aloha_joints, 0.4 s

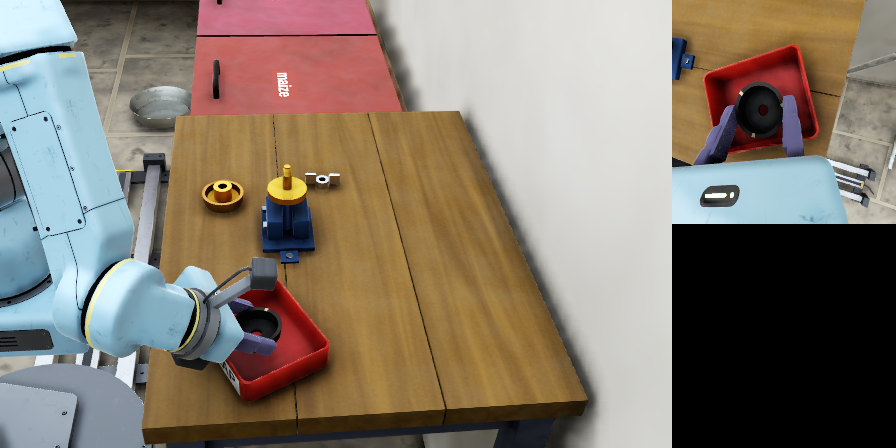R joints 47 26 -12 120 56 65 27, 430 -299 53, 69 29 -66, 38 -92 -1, 52. Torso joints 386. Camera 431 -836 666, 10 76 -64, 99 -10 4
[0.820, 0.459, -0.202, 2.086, 0.973, 1.141, 0.465, 0.72, 0.386]

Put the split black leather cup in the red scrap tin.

[0.830, 0.517, -0.191, 2.107, 1.041, 1.117, 0.379, 0.66, 0.386]
